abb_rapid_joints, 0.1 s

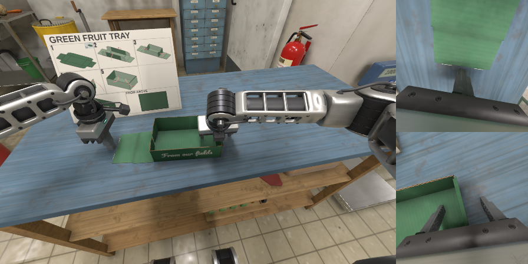R joints 76 34 -91 111 -130 88 -97, 470 -118 20, 43 -11 -90, -9 -99 8, 83. L joints 72 46 -79 92 -101 91 -51, 469 234 12, -4 1 -100, -99 10 4, 0. Torso joints 360. Base. Head -7 47. Camera 117 -10 413, 68 -9 -72, -13 -99 0
T_ROB_R: MoveAbsJ [75.8,33.7,-90.6,110.7,-130.3,87.6,-96.9], vmax, fine, tool0;
T_ROB_R: g_MoveTo 83.1;
T_ROB_L: MoveAbsJ [72.4,45.9,-78.8,92.2,-100.9,90.9,-50.6], vmax, fine, tool0;
T_ROB_L: g_MoveTo 0.0;
Set_torso [359.6];
Set_base [0.0,0.0,0.0];
Set_head [-7.4,46.6];

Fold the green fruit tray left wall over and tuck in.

T_ROB_R: MoveAbsJ [75.5,33.1,-91.4,109.8,-130.5,87.8,-97.2], vmax, fine, tool0;
T_ROB_R: g_MoveTo 83.7;
T_ROB_L: MoveAbsJ [72.1,44.9,-79.0,92.1,-100.9,90.4,-50.2], vmax, fine, tool0;
Set_base [0.0,-0.1,0.0];
